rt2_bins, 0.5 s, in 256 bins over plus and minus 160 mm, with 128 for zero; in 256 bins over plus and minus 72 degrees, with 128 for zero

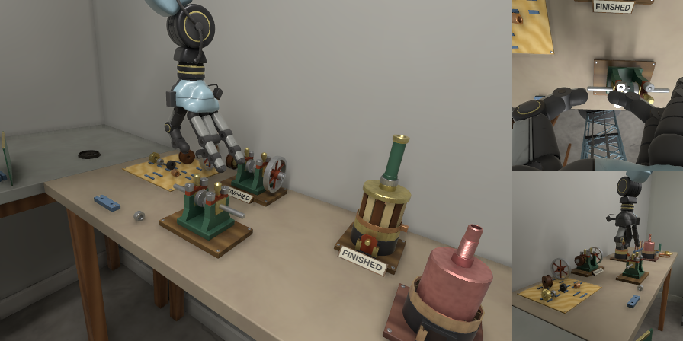R 627 -70 1023, 3 -1 -100, -21 -98 0, 30, tips 0 -27 158, 30 124 158, 0 26 160, -30 120 161. Base. Camera 68 -464 1253, 87 35 -36, 40 -91 9

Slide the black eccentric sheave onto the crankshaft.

0 192 199 106 111 124 194 187 128 127 128 128 128 128 128 129 128 128 128 128 128 128 128
